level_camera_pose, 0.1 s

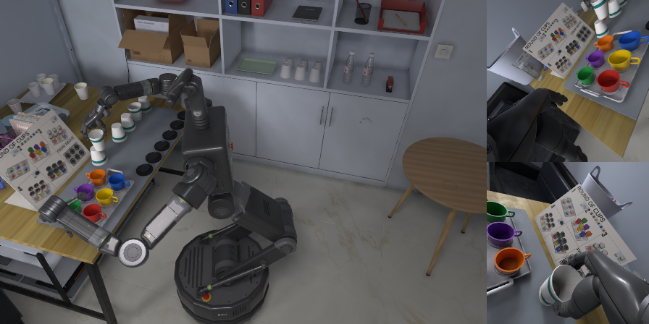R -727 1146 1500, 0 100 1, -95 0 -31, 62, tips 16 9 125, 24 86 125, 6 86 125, -10 40 62, -21 40 56. L -702 1160 954, 0 100 0, 68 0 -73, 96, tips 15 12 123, 21 -106 124, 4 -106 125, -13 -107 122, -28 -104 102. Base. Camera 2094, -1 66 75, 100 1 0
R318787625500600501405500469062t500500500i500500500m500500500r500500500l500500500 L325790488500600500568500427096t500500500i500500500m500500500r500500500l500500500 B500500500

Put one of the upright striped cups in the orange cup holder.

R319787611500600500405500469060t500502500i500499500m500499500r500500502l501500501 L325790488500600501568500427096
